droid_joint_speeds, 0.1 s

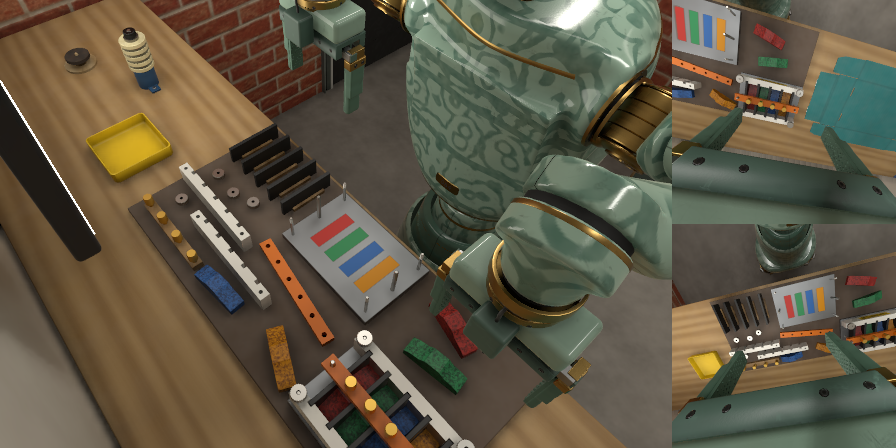R joints 141 28 -92 103 -94 122 -146, 401 -95 1168, 0 0 -100, 0 100 0, 110. L joints 145 45 -114 85 163 -125 81, 514 293 1145, 0 0 -100, 0 100 0, 110. Torso joints 252. Base. Camera 737 325 1597, -37 -43 -82, -76 65 1

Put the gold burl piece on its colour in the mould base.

[-0.06, 0.12, -0.01, 0.14, -0.02, -0.06, 0.13, 0.00, -0.08, -0.09, -0.01, 0.01, -0.10, 0.17, 0.14, 0.36, 0.000, 0.000, 0.000, 0.00]
